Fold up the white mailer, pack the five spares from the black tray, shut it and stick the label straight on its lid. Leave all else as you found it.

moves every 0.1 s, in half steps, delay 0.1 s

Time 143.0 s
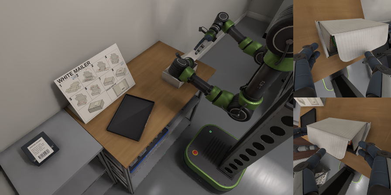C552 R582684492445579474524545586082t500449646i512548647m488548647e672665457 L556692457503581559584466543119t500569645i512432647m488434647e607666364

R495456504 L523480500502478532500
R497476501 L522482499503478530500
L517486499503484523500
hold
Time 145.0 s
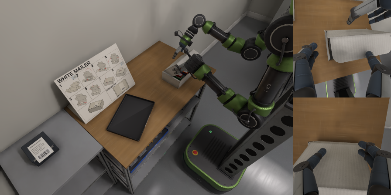C552 R552696497475595518556499583081t500450646i512548647m488548647e651661463 L557688459475578558581485556122t500570646i512431646m488431647e615665355

R522522483 L499560502
R518514485 L499576502
R516512486 L496576502
R515514488 L494568506
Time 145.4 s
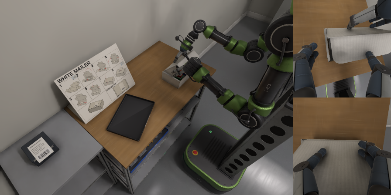C552 R555701494477595520557497582081t500450646i512548647m488548647e655662460 L556695459475578558581484556122t500570645i512431646m488431647e615664355

R515514488t500499500 L493560507499500502500
R515514488 L498552503
R515514488 L503542499
R513514489 L509534494t500498501
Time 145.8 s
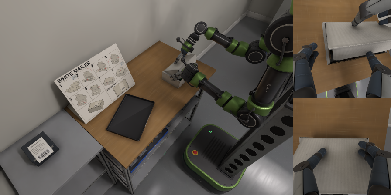C552 R557702493476595520557497582081t500451646i512548647m488549647e657663459 L555706460475578558582485555123t500571645i512431646m488431647e615665356

R513516489 L511528490
R513518489 L515518488
R513520489t500499500 L513506482499500502500t500495500i500505500m500504500
R513526489 L507484462496506510500t500488500i500512500m500512500
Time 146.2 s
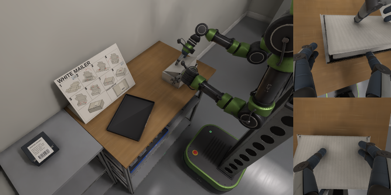C552 R558704492476595520557497582081t500450646i512548647m488549647e659663458 L557711459475578558582485555123t500571646i512431646m488431647e616664354

R512528491 L491464438492510521500i500512500
R510528492 L465448423487516529500t500489500i500512500m500511500
R509526494 L439440416485518533500t500489500i500512500m500511500
R509524494500502500500 L418438415483520536500t500489500i500512500m500511500
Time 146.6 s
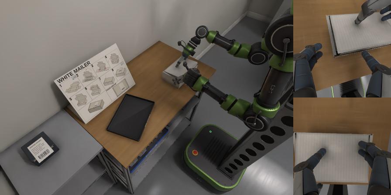C552 R559708490477595520557497582082t500450646i512548647m488549647e660664457 L556707451471577556585494552098t500559646i512444647m488443647e620663352

R508522495498504499500 L407440415483520536500t500489500i500512500m500511500
L401450413481520538500t500489500i500512500m500511500
R505506499t500504500i500496500m500495500 L397460411483520539500t500489500i500512500m500512500
R511478505497502501500t500512500i500489500m500487500 L394476412483520539500t500489500i500512500m500512500
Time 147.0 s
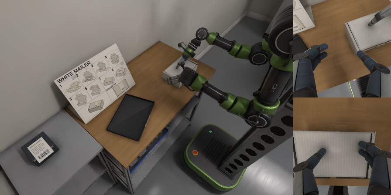C552 R560710490477595521558496582082t500450645i512548647m488550646e661664457 L541697437462575554590516541072t500545646i512458647m488456647e621664357

R522446514496502502500i500489500 L393486411481520538500t500488500i500512500m500512500
R548430536488500509500t500512500i500488500m500488500 L390494412481520538500t500488500i500512500m500512500
R578438560477500514500t500512500i500488500m500488500 L391498410481520538500t500487500i500512500m500513500
R602456579469500516500t500512500i500488500m500488500 L389500409481520538500t500497499i500502499m500502499
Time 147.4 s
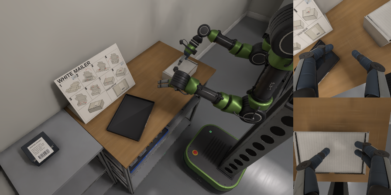C552 R563704492476595518558499581060t500461646i512538647m488538646e662664457 L524694423452571552588539528044t500532646i512472647m488470647e616665363

R611466587465500519500t500504499i500497499m500497500 L391500410481520538500t500493498i500505499m500506499
R614474589465500519500t500511497i500491498m500492498 L390500412481520538500t500498500i500501500m500502500
R613476588468500518500t500501500i500498500m500499500 L388502411481520538500t500493498i500505499m500506499
R602480579472500516500t500507499i500494499m500494499 L388502411481520538500t500491497i500507498m500508498
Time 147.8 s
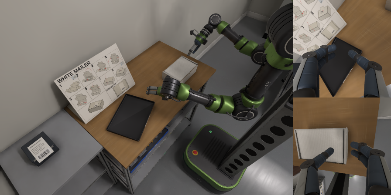C552 R579698505466594501557520579040t500471645i512528646m488529646e668665459 L506694408444565552580558514029t500523645i512478646m488477646e607666366

R584482566477498514500t500499502i500500501m500499501 L387502409481520538500t500500501i500500501m500501500
R557488542t500504500i500497500m500497500 L388500411483520539500t500498500i500502500m500503500
Rt500498501i500501501m500500501 L388500411483520539500t500503502i500498501m500498501
R512498507497500501500 L389502409483520539500m500499501
